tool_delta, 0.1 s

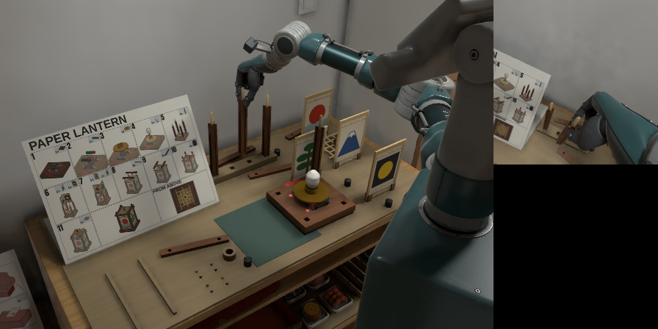R -7 611 1149, -23 96 -15, -54 0 84, 5, tips 15 32 124, 16 59 125, 7 44 66, -10 41 58, -21 40 53. Base. Camera 881, 0 58 82, 100 0 0

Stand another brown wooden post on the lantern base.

R488443496501501500495t501512497i502489496m500500498r500500499l500501499 B500500500
